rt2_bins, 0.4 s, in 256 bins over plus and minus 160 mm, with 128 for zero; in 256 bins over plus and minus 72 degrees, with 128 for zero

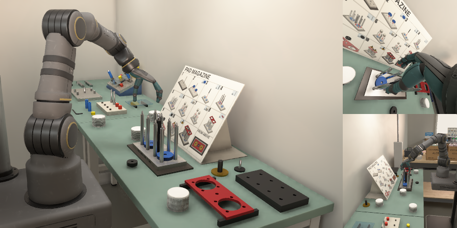R 422 268 1038, 0 -1 -100, 89 -46 0, 69, tips 12 -1 105, 20 80 105, 6 80 105. Base. Camera -48 -817 1340, 45 85 -29, 89 -46 3

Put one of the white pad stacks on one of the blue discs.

0 134 182 88 129 128 146 37 128 128 128 128 128 128 128 128 128 128 128 128
